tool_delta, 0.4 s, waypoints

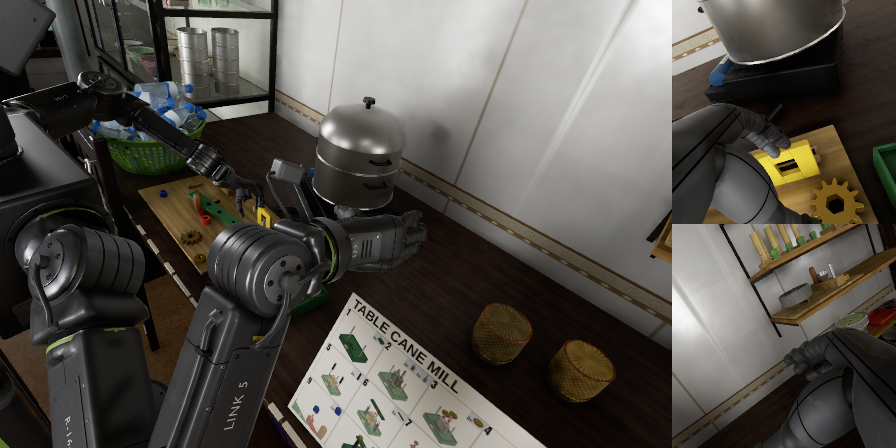R 91 257 376, 17 33 93, 98 -10 -14, 81, tips 13 -10 103, 18 89 104, 3 90 105, -11 90 102, -24 88 86. L -165 634 882, 27 94 -19, -59 0 -81, 62, tips 13 -2 104, 20 -76 106, 6 -76 106, -8 -34 55, -18 -33 50. Base. Camera 752, 8 59 80, 99 -14 0

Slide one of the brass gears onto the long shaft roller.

R500500500500500500500t500500500 L499500505500500500499t500500500i500500500m500500500r500500500l500500500 B500500500
